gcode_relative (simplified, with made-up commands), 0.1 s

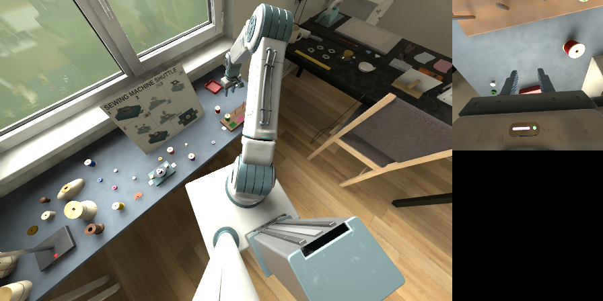R 618 -193 82, 13 2 -99, -21 98 -1, 41. Base. Camera -21 125 764, 39 -18 -91, -42 -91 0

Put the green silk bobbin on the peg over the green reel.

G91 G1 X19.7 Y-14.3 Z-1.6 A0.1 B-0.9 C-0.4 S40.9
